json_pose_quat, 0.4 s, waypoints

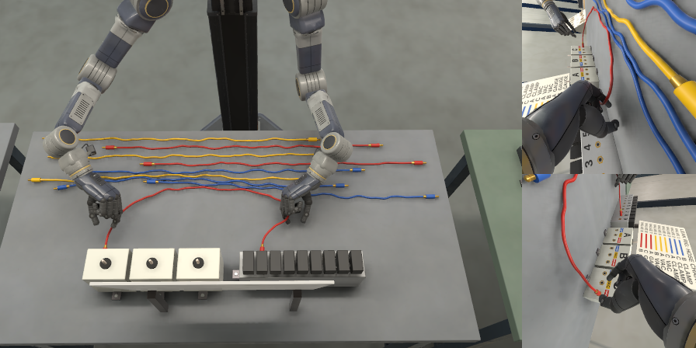R 622 -331 93, 72 -10 -68, 18 98 4, 20, tips 15 23 124, 15 71 125, 7 44 74, -9 40 66, -21 39 60. L 588 187 22, 73 3 -68, -7 100 -4, 16, tips 15 -25 124, 15 -70 126, 6 -43 74, -10 -40 66, -21 -39 59. Base. Camera 1076 81 1202, -47 1 -88, 1 100 0
{"right": {"position": [0.622, -0.331, 0.093], "rotation": [0.398, 0.090, 0.913, -0.017], "gripper": 0.020, "thumb": [0.015, 0.023, 0.124], "index": [0.015, 0.071, 0.125], "middle": [0.007, 0.044, 0.074], "ring": [-0.009, 0.040, 0.066], "little": [-0.021, 0.039, 0.060]}, "left": {"position": [0.588, 0.187, 0.022], "rotation": [0.400, -0.041, 0.916, -0.003], "gripper": 0.016, "thumb": [0.015, -0.025, 0.124], "index": [0.015, -0.070, 0.126], "middle": [0.006, -0.043, 0.074], "ring": [-0.010, -0.040, 0.066], "little": [-0.021, -0.039, 0.059]}, "base": [0.000, 0.000, 0.000]}

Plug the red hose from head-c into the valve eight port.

{"right": {"position": [0.623, -0.331, 0.093], "index": [0.015, 0.072, 0.125]}, "left": {"position": [0.600, 0.141, 0.040], "rotation": [0.398, -0.075, 0.914, 0.013], "gripper": 0.015, "thumb": [0.016, -0.025, 0.124], "index": [0.015, -0.068, 0.125], "ring": [-0.010, -0.041, 0.066]}}
